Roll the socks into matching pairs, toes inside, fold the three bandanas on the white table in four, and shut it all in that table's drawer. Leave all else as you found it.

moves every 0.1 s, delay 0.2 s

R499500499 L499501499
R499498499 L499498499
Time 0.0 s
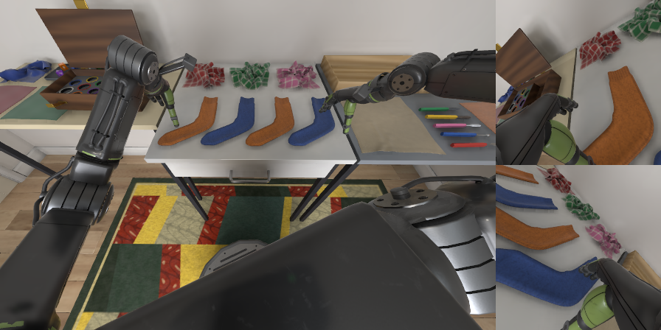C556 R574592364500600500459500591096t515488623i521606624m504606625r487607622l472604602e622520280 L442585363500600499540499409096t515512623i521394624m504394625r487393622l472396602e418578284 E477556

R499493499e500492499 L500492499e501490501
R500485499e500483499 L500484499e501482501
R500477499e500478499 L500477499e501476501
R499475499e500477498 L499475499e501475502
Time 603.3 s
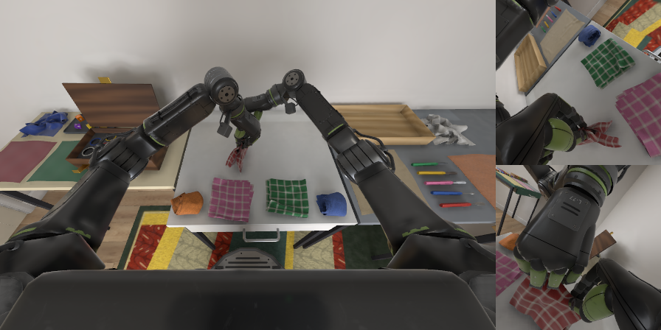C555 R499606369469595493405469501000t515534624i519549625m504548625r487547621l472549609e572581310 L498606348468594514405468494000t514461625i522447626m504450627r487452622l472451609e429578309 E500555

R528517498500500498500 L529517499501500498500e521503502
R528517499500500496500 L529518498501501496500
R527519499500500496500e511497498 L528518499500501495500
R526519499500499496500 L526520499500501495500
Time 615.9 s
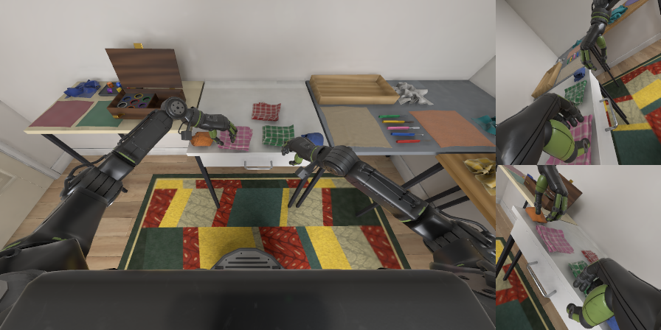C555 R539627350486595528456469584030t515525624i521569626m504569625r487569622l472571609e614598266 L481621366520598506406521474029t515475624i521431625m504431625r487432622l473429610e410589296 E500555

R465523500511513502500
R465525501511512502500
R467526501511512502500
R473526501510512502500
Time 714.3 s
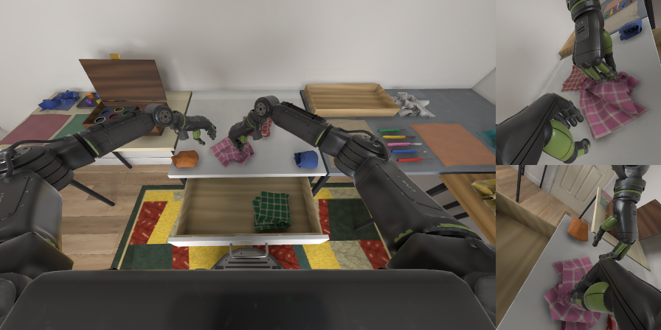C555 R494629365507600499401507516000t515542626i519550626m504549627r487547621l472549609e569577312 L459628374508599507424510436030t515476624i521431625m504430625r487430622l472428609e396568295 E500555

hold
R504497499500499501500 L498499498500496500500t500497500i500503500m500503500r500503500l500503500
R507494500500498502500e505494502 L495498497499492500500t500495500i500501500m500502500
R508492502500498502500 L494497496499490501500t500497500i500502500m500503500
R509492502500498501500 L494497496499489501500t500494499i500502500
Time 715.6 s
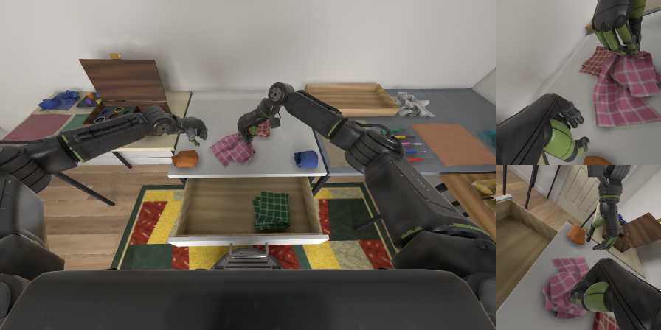C555 R502621368501600500400501505000t515542626i519550626m504549627r487547621l472549609e575573313 L453625371503600506458506410024t515473624i521434625m504434625r487433622l472431609e391564290 E500555

R516492505500496503500 L501500495498482500500
R515493504500496503500 L502500496498483500500
R514493504500496502500 L502501497499484500500
R513494504500496502500 L501501497499486501500
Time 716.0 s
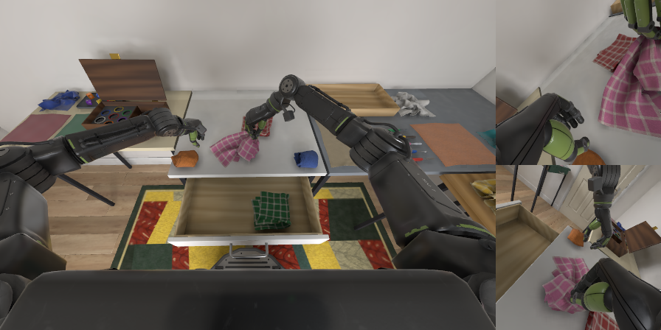C555 R509617370497600500400497498000t515542626i519550626m504549627r487547621l472549609e577572313 L452625370501600503484503401024t515473624i521434625m504434625r487433622l472431609e392566291 E500555

R511495503500496502500 L501501497498488501500
R511497503500497502500 L501500497498489500500
R510497503500497502500 L500501497499489500500
R508498502 L501501498499491500500
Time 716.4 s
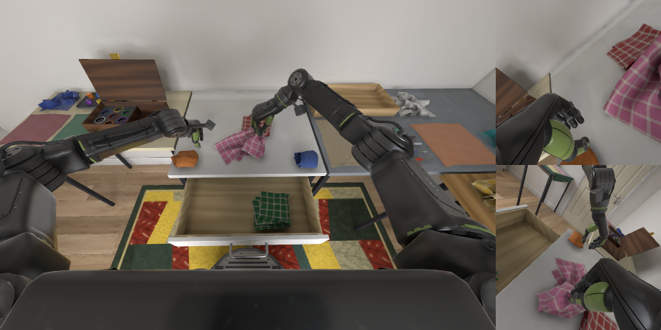C555 R514614372493600499401493492000t515542626i519550626m504549627r487547621l472549609e578571313 L452625369500600501506501400024t515473624i521434625m504434625r487433622l472431609e395567294 E500555

R505499500500499501500 L501500499499495500500
R502500499500499500500 L500500499
hold
hold
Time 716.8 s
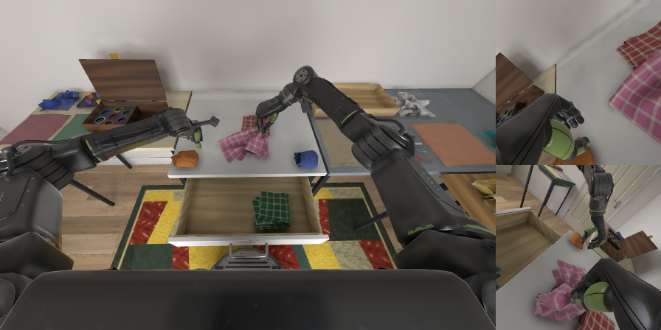C555 R517613374491600499401491489000t515542626i519550626m504549627r487547621l472549609e577570313 L452625368500600500518500402024t515473624i521434625m504434625r487433622l472431609e396568295 E500555

hold
R501501499500500501500 L501501500
R501501499500500503500 L505501504501498501500e507497507
R502501499500500505500 L510501509501496501500
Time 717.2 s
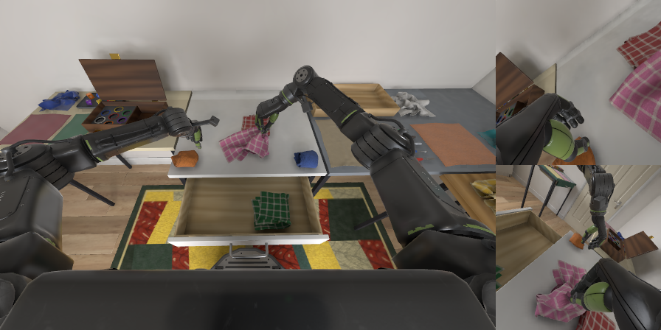C555 R517613374491600499401491489000t515542626i519550626m504549627r487547621l472549609e577570313 L452625368500600500519499402024t515473624i521434625m504434625r487433622l472431609e396568295 E500555

R502501499500500507500 L515500512500495500500
R502501499500500509500 L516502514500494500500
R502500499499500511500 L518502516500493500500
R503501499499500511500 L519503518500492500500
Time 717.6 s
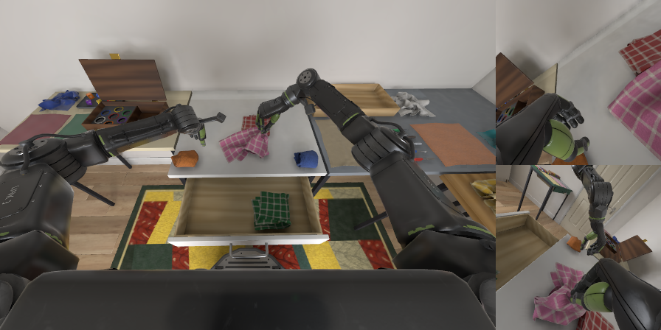C555 R517613374483599498402483489000t515542626i519550626m504549627r487547621l472549609e578572313 L456626373500600500524500403024t515473624i521434625m504434625r487433622l472431609e401568299 E500555

R502501499499500511500 L520505518501492500500
R502501499499500510500 L519507517501493501500
R501501499499500508500 L517509515501494501500
R501501498499500507500 L515510513500495500500
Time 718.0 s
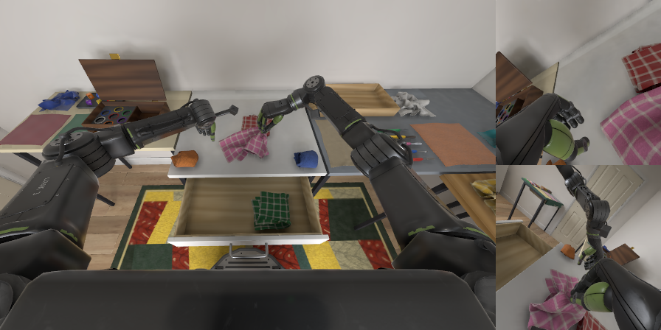C555 R517613374467594496406467489000t515542626i519550626m504549627r487547621l472549609e578575311 L464627381500600500535500406024t515473624i521434625m504434625r487433622l472431609e413570306 E500555

R501501498500500506500 L513510510500495500500
R501501499500500505500 L510509508501496500500
L506506504
R499500498
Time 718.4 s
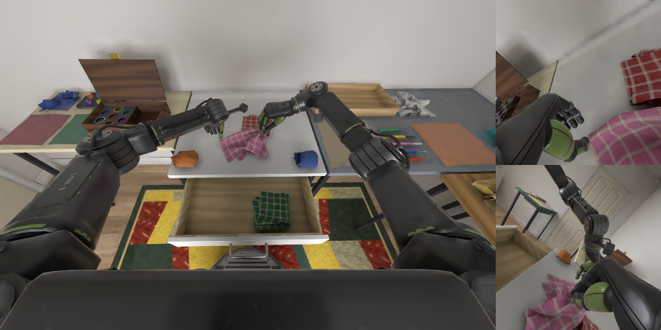C555 R517613374458591496410458490000t515542626i519550626m504549627r487547621l472549609e578578310 L470631386499600500543500409024t515473624i521434625m504434625r487433622l472431609e424572310 E500555

hold
R499500498500500500500
hold
hold
